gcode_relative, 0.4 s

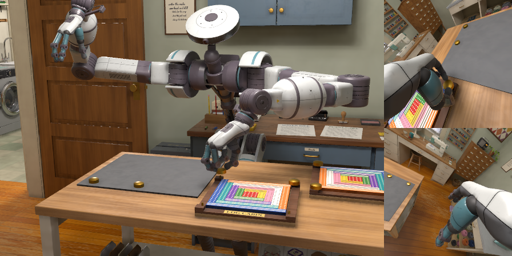R 632 -406 1258, 0 0 -100, 100 0 0, 119, tips 21 -14 152, 30 130 154, 6 130 155. L 760 314 912, 0 0 -100, -84 55 0, 14, tips 24 -33 134, 26 -80 136, 9 -55 79. Base. Camera 2043 884 1383, -86 -45 -23, -46 89 -1

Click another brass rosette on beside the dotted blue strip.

T2 G91 G1 X2.1 Y-0.3 Z-3.0 A0.0 B0.0 C0.0 S0.0
T2 M100 (index) -0.3 -1.0 0.2
